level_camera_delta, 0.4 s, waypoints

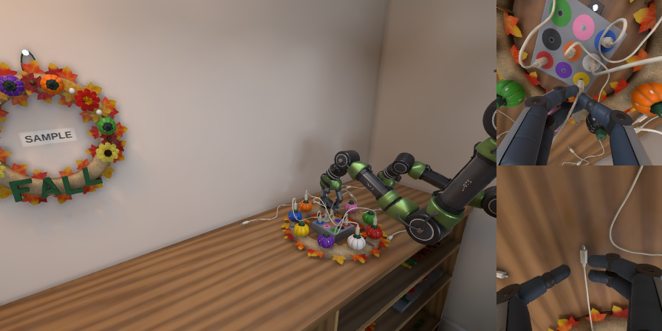R 643 587 1157, -1 100 3, 36 3 -93, 22, tips 0 -20 129, 12 19 130, -12 19 131. L 356 535 1030, 15 99 6, -83 9 55, 0, tips 0 4 144, 12 -9 146, -12 1 145. Base. Camera 630, -1 31 95, 100 3 0

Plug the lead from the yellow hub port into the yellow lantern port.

R507546496501507500499t500500500i500500501m500500500 L500510501501500500500t500476485i500521489m500516491 B500500499
